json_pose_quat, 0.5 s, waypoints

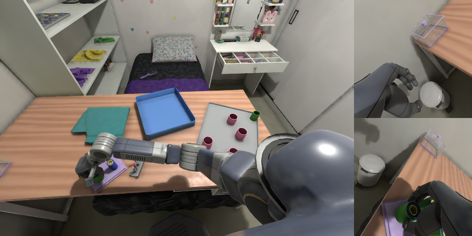R 445 188 60, -1 1 -100, 42 91 0, 36, tips 16 20 125, 24 71 126, 6 72 126, -10 43 56, -22 42 51. L 342 495 166, 0 0 -100, -61 -80 0, 29, tips 14 -25 124, 24 -69 125, 6 -69 125, -10 -40 66, -21 -39 60. Base. Head -26 49. Camera 103 -33 665, 59 -29 -75, -44 -90 0
{"right": {"position": [0.445, 0.188, 0.060], "rotation": [0.003, -0.217, -0.976, -0.003], "gripper": 0.036, "thumb": [0.016, 0.020, 0.125], "index": [0.024, 0.071, 0.126], "middle": [0.006, 0.072, 0.126], "ring": [-0.010, 0.043, 0.056], "little": [-0.022, 0.042, 0.051]}, "left": {"position": [0.342, 0.495, 0.166], "rotation": [0.001, 0.948, -0.320, 0.000], "gripper": 0.029, "thumb": [0.014, -0.025, 0.124], "index": [0.024, -0.069, 0.125], "middle": [0.006, -0.069, 0.125], "ring": [-0.010, -0.040, 0.066], "little": [-0.021, -0.039, 0.060]}, "base": [0.000, 0.000, 0.000], "head": [-0.458, 0.849]}

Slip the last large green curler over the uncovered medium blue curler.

{"right": {"position": [0.445, 0.188, 0.058], "rotation": [0.004, -0.217, -0.976, -0.002], "gripper": 0.051, "thumb": [0.015, 0.013, 0.125], "index": [0.024, 0.081, 0.126], "middle": [0.006, 0.080, 0.126], "ring": [-0.010, 0.041, 0.061], "little": [-0.021, 0.040, 0.055]}}
